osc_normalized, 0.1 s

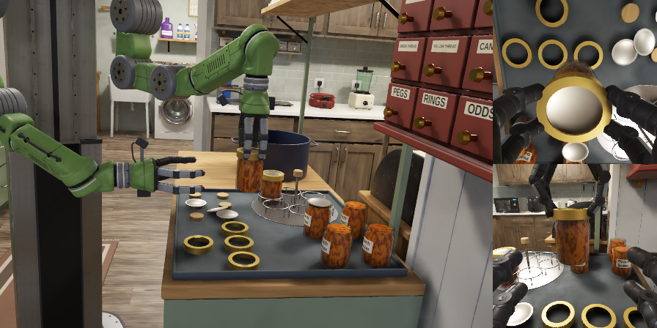R 465 237 189, 30 95 1, 95 -30 0, 98, tips 18 -57 147, 18 57 146, -18 57 146, -18 -58 147. L 503 372 244, 0 0 -100, -91 42 0, 54, tips 19 35 146, 18 -36 146, -18 -36 146, -18 35 146. Base. Camera 1320 -202 485, -79 55 -27, 55 83 7

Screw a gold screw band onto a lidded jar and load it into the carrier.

[0.023, 0.089, 0.000, 0.000, 0.000, 0.000, -0.56, 0.000, 0.000, 0.000, 0.000, 0.000, 0.000, 0.000, 0.000, 0.000, 0.000, 0.000, 0.000, -0.005, -0.015, 0.020, -0.002, -0.002, 0.148, 0.38, 0.000, 0.000, 0.000, 0.000, 0.000, 0.000, 0.000, 0.000, 0.000, 0.000, 0.000, 0.000, 0.000, 0.000, 0.000]
